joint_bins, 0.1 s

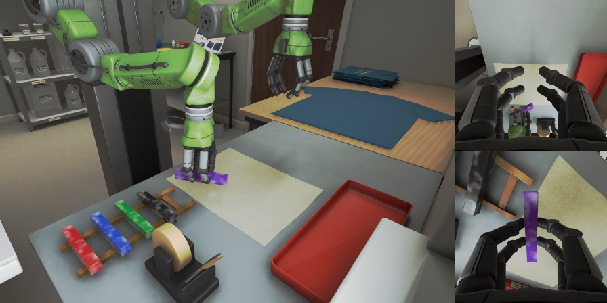R joints -14 -22 52 69 137 123 29, 429 -108 64, 0 0 -100, -55 84 0, 14, tips 18 -14 146, 18 15 146, -18 15 146, -18 -15 146. L joints -4 -23 84 54 116 152 -60, 471 170 224, 0 0 -100, 100 0 0, 23, tips 18 20 147, 18 -19 146, -18 -19 146, -18 19 146. Torso joints 802. Base. Camera 849 -459 425, -60 64 -48, 72 69 1

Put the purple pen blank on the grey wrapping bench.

123 134 127 122 129 126 114 0 128 128 128 128 128 128 128 128 128 128 128 128 128 128 128 128 128 128 128 48 128 128 128 128 128 128 128 128 128 128 128 128 128 128 128 128
